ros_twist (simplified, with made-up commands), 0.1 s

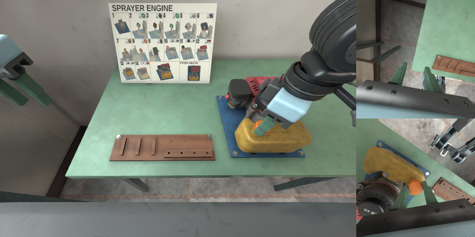R 387 -212 123, 0 0 -100, -71 70 0, 35. L 414 320 187, 0 0 -100, 0 -100 0, 44. Base. Head 0 54. Camera 212 0 397, 58 0 -81, 0 -100 0

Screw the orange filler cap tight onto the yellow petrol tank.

right_twist: {linear: {x: 0.001, y: 0.002, z: -0.017}, angular: {x: 0.00, y: 0.00, z: 0.00}}
right_gripper: {position: 0.027}
left_twist: {linear: {x: 0.000, y: 0.000, z: 0.000}, angular: {x: 0.00, y: 0.00, z: 0.00}}
left_gripper: {position: 0.044}
cmd_vel: {linear: {x: 0.000, y: 0.000}, angular: {z: 0.00}}
head: {pan: 0.00, tilt: 0.00}
